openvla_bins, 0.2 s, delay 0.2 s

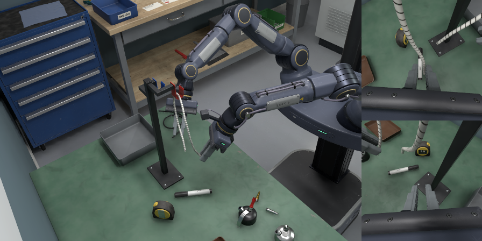R -8 44 1270, -12 99 -2, -99 -12 9, 15. L 76 117 1165, -49 72 48, 1 -55 83, 15. Camera 1897, -9 -74 -67

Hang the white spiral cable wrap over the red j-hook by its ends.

127 128 128 128 128 128 65 128 128 128 129 128 128 65
